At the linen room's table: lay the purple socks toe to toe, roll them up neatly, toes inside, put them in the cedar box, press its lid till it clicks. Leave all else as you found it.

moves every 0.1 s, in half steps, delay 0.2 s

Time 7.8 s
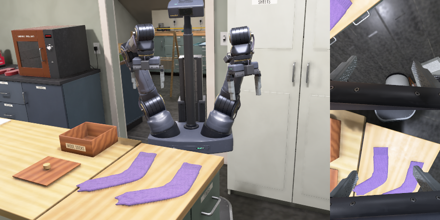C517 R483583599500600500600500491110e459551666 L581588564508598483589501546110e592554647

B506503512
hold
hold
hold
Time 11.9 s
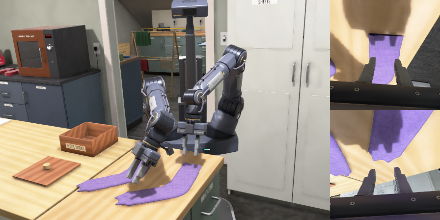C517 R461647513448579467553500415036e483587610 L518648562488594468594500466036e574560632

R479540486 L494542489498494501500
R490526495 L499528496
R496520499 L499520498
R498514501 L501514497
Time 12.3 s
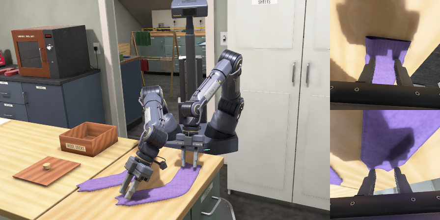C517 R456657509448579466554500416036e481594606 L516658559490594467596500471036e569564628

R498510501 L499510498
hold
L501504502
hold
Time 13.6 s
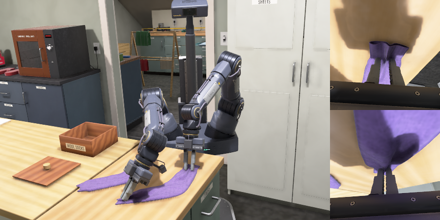C517 R455659509448578466554499416002e481595605 L516660558490594467596500471017e569565627

L501502502500500500492
L501502502502500499494
hold
L501502504500500500500
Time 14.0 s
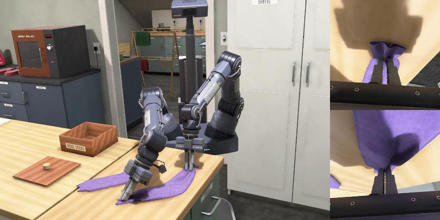C517 R455659509448578466554499416002e481595605 L516660558490594467596500471004e569565627

hold
hold
hold
R497490505 L497492505
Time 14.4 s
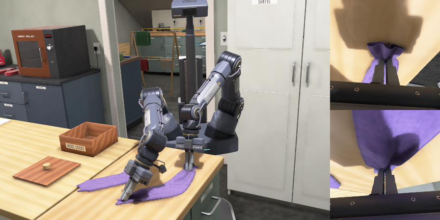C517 R455659509448578466554499416002e481595605 L516660558490594467596500471004e569565627

R494476506502500499500 L492478507
R486454509 L483456512501500502500
R477438514 L473438519502500508500
R465432522503496497500 L455436529507500517500
R452436526504494494500 L438440537511498528500
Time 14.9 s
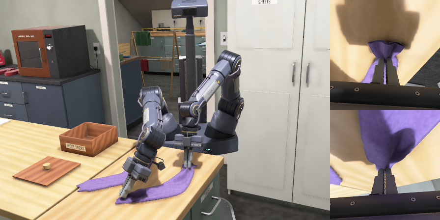C517 R453653510448579467554500416002e479591607 L513654559489594468596501471004e570563629

R438444530506492492500 L424446543515498539500
R433452534507490489500 L417450548517498545500
R433456534507490489500 L417456548519498546500
R439460532506492492500 L422458544516498543500
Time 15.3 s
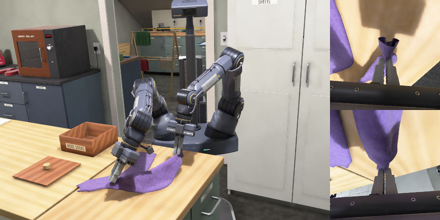C517 R442641515454582467558500419002e469582613 L500642567468592475593525473004e574561631

R454468525504494494500 L441466533513498536500
R472478517503496495500 L462476525510498524500
R488490508 L485490513
L496496506501500504500
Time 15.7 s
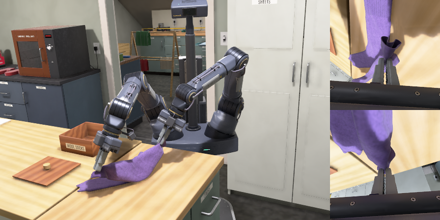C517 R431634520461586468563500422002e462579618 L485634575445582484583552479004e578562629

hold
L503500501
hold
hold
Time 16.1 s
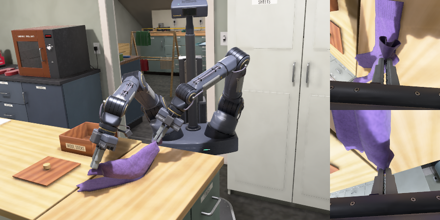C517 R429633521461586468563500422002e461579618 L484633576442580485581554479004e578562629

hold
L501500504
hold
hold
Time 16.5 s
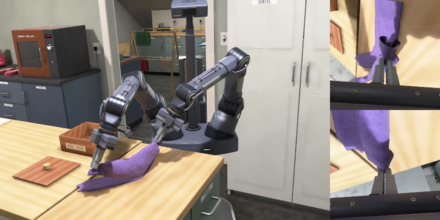C517 R429633521461586468563500422002e461579618 L484634576442580485581554479004e578562629

L503498501
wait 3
R492506513500498500500 L491508511
R478518524 L478518524
R462530537e470484524 L463532537
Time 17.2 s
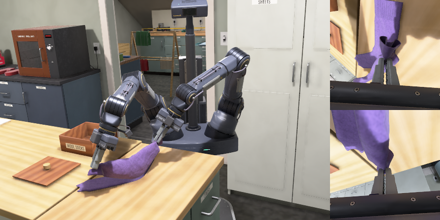C517 R429633521461586468563500422002e461578618 L484634576442580485581554479004e578562629

R454542546502500499500e464484526 L456542546498500501500
R456550546 L456550546
R460554540 L460552540
R469554533 L470556531
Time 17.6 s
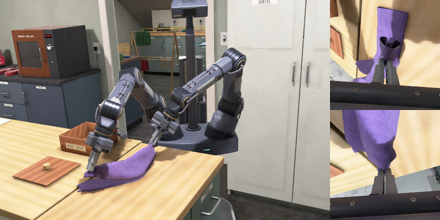C517 R421640528462587468563500423002e455574624 L476641583442580484581554479004e570563629

R477552526 L479554526
R485546519 L485544519
R492540513 L493536511
R498530507 L497524505
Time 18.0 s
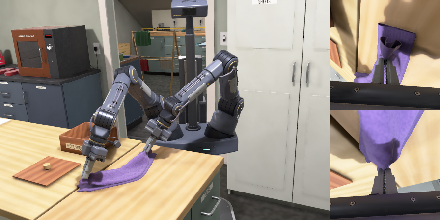C517 R415652534462587469563500423002e452574625 L469653589442580484581554479004e563565628

R501518504500500500540 L501516504500500500511
R501508502500500500540
R501500502500500500540 L501500502
R503498501500500500540
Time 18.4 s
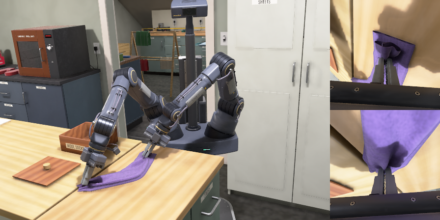C517 R414658535462587469563500423003e451575624 L468658590442580484581554479004e561566627

hold
hold
hold
hold
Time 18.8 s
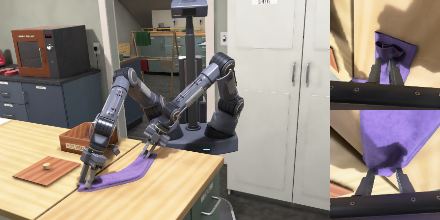C517 R414658535462587469563500423042e451576624 L468657590442580484581555479014e561566627

hold
R501488502 L505492503
R504476501501498502500 L507480502
R520462498500488500500 L522466503499500496500
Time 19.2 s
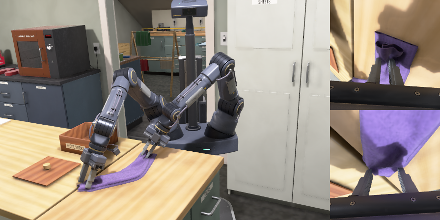C517 R414658535462587469563500423050e451575625 L468657590442580484581554479015e562566627

R543456490500478500503 L543456503498500492540
R574460483500462500500 L577456505494500487540e554468531
R605468475502444499500 L605462506493500483540e567464539
R623474471502434499500 L624468507493502479540
